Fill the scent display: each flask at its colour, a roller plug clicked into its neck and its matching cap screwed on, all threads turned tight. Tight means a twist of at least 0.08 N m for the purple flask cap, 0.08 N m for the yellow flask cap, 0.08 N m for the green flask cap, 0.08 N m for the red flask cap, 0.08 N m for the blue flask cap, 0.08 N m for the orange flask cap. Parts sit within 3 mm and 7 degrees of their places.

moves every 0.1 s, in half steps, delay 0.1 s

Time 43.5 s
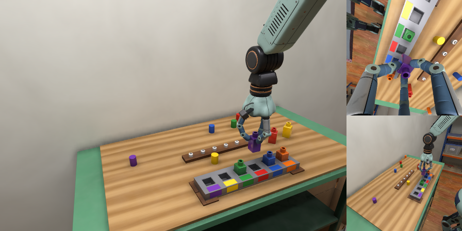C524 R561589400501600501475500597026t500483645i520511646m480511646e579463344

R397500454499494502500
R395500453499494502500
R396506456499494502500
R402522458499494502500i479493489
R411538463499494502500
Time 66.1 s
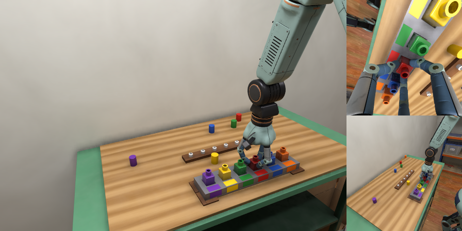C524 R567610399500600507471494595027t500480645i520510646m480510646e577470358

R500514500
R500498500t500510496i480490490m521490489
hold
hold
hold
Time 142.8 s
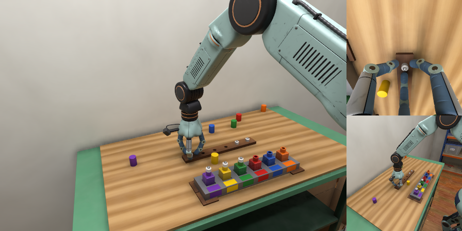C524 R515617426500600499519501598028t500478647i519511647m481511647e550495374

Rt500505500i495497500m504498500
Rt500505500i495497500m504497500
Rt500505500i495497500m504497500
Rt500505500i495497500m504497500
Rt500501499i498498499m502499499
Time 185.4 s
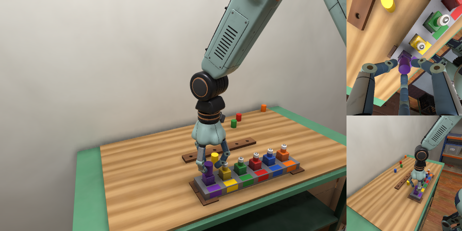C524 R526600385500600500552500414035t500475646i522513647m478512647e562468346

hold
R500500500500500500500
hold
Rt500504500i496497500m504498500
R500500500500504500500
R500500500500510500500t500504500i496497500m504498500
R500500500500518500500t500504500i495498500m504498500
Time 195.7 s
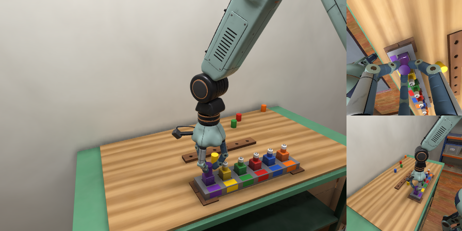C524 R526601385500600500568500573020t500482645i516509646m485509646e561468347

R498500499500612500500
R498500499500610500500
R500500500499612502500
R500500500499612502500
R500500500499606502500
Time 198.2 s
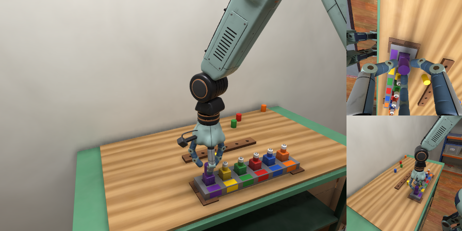C524 R526600385500600500476500597034t500475647i521512647m478513646e561468347

R500500500500382500500
R500500500501382498500
R499500502501382498500
R500500500500382500500
R500500500500382500500
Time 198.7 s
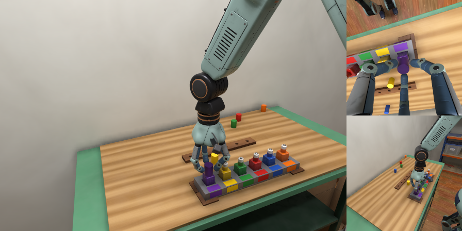C524 R526600385500600500402500521034t500475647i521512647m478513646e561468347

R500500500501384498500
R500500500501382498500
R500500500500382500500
R500500500500390500500
R500500500500432500500
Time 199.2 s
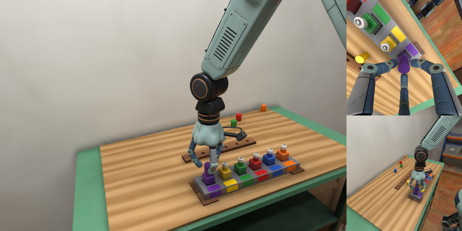C524 R526600385500600500435499424034t500475647i521512647m478513646e561468347

R500500500500474500500
hold
hold
R500500500502504499500t500505500i496498500m504498500
R500500500502510499500
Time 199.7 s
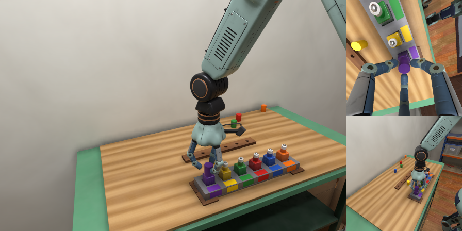C524 R526600385500600500443500418033t500476647i521512647m478512646e561468347

R500500500500518500500t500505500i496497500
R500500500500528500500t500505500i496497500m504498500
R500500500500550500500t500501500i500500499m504498500
R500502500500572500500i500500499m504498500
R500502500499592502500t500502499i497499499m500499500
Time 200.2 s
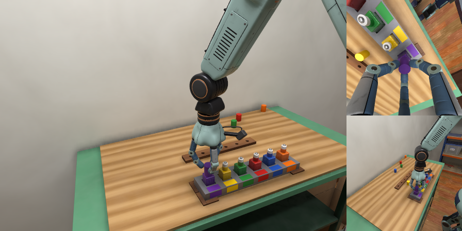C524 R526600385501600500416501445025t500480647i519511647m484510647e561468347

R500502500499608502500t500511496i487493495m509494495
R500502500500616500500t500519491i478487488m518489489
R500502500500616500500t500523488i473484483m525485483
R500500500501614502500
R500500500501614502500
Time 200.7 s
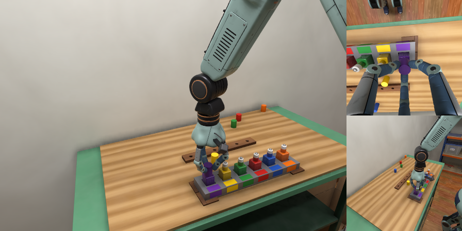C524 R526601385500600500411500546020t500483646i516509646m485509646e561468347

R500500500499614502500
R500500500499616502500
R500500500500614500500
R500500500500614500500
R500500500501616502500
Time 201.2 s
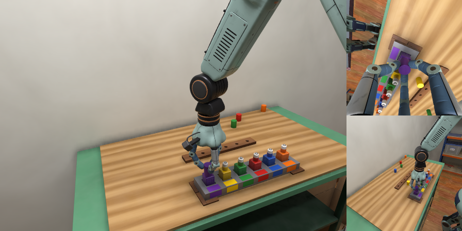C524 R526601385501600500497500600020t500483646i516509646m485509646e561469347

R500500500501616502500
R500500500499604502500
R499500502499596502500
R498500501502594501500
R498500501502592501500i472487483m521484485
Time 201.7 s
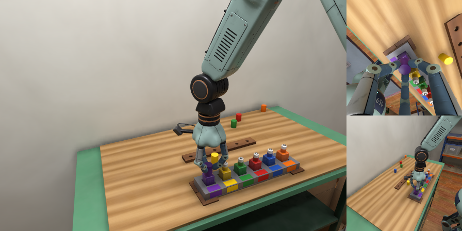C524 R526601385500600500581499558020t500483646i518507647m487511645e561468347

R499500502499592502500
R499500502499590502500i469491482m517480485
R500500500501476498500i469495483m516476485
Ri469499484m514473485
R501500498500474500500
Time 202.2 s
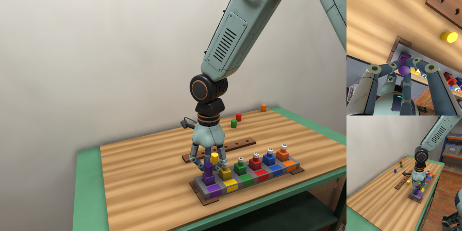C524 R526601385501600501592499538020t500483646i515505645m486513646e561468347

Ri474496485m520475482
hold
R500500500t500514493i484494491m516484489
Rt500503499i496499499m504496499
R500498500t500498500i501501500m499501500
R500496500t500497500i503502500m497501500
R500496500t500494500i506505500m494502500
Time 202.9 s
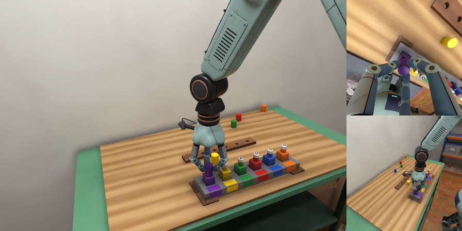C524 R526601385500600500592500538025t500480647i518505646m484515647e561468347

R500490500t500486500i512510500m486504500
R500482500500496500500t500489500i509509501m488503500
R503468505500482500500m493501500
R507460519500460500500t500499500m499499500
R516462549501430498500
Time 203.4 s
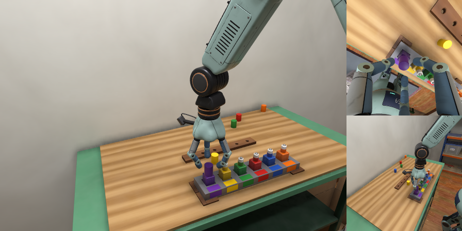C524 R527594387500600501586500552048t500468647i527515647m472517647e564466344

R524472572499410498500i500501500
R527486583499402498500m500499500
R528500586501400498500
R528516586500398500500
R525534575500400500500
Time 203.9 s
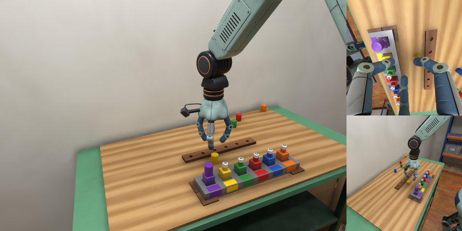C524 R534592408500600500513500599048t500468647i527516647m472516647e566470354

R520558558501400498500
R512568541502406499500
R506564523502422501500
R504546507500446500500
R502524501501474498500
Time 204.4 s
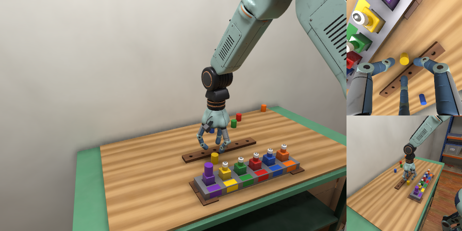C524 R537607418500600499441500581048t500468647i527516647m472516647e563480366

hold
hold
R501498498500500500500
hold
R500500500
R500506500t500505500i495497500m504498500
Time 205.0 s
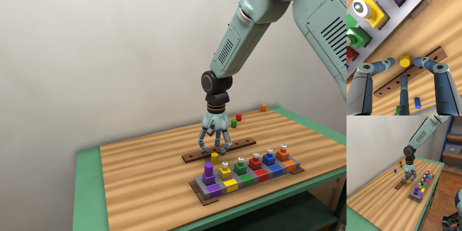C524 R537608418500600500438500579048t500468647i527516647m472516647e563480366

R499520502501498502500
R499530504t500505500m504498500
R499530502t500505500i495497500m504498500
R498522499t500505500i495497500m504498500
R498512499t500505500m504498500
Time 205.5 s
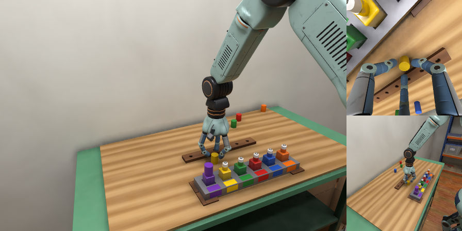C524 R537614418499600500438499578035t500475647i521512647m477513647e562484369

R500506500t500505500i495497500m504497500
Rt500505500i495497500m504497500
Rt500505500i495497500m504497500
Rt500501499i498499499m501499499
Rt500509495i488493493m512494494
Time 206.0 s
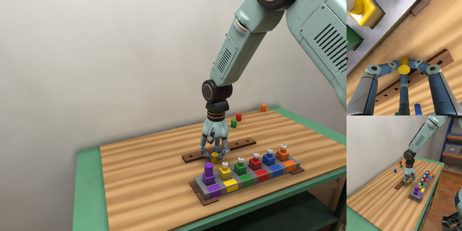C524 R537615418499600500438499578024t500481647i516509648m481511647e562484370

R500502500t500517491i479488486m521488487
Rt500521489i474485482m526485483
hold
hold
R500480500500486500500
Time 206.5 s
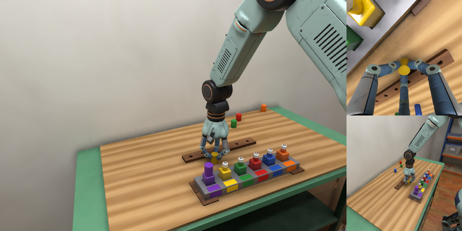C524 R537615418499600500438499578020t500483646i515508646m483510645e562484370

R500460500500464500500m525486485
R501446496501434498500
R502440494499406498500
R501436490498392499500
R500438485498390499500
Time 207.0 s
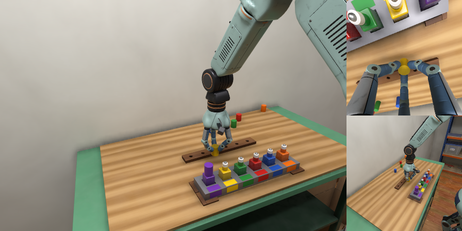C524 R537602417500600500405500532020t500483646i515508646m483510646e565477363

R501442475501390498500
R502446465501388498500
R505458456498390499500
R506472447498392499500
R505486441498390499500
